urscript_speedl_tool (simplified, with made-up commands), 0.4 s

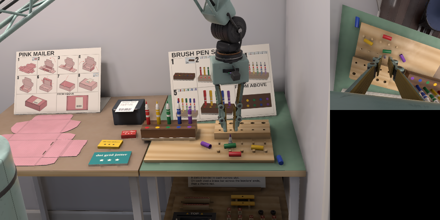R 172 646 1411, -1 100 2, -100 -1 -1, 24. Base. Camera 1519, -3 38 93, 100 9 0

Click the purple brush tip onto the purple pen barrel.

speedl(in_tool([0.000, -0.002, 0.010, 0.00, 0.01, -0.01]), a=5)
rq_move(220)
set_base([0.000, 0.000, 0.000])
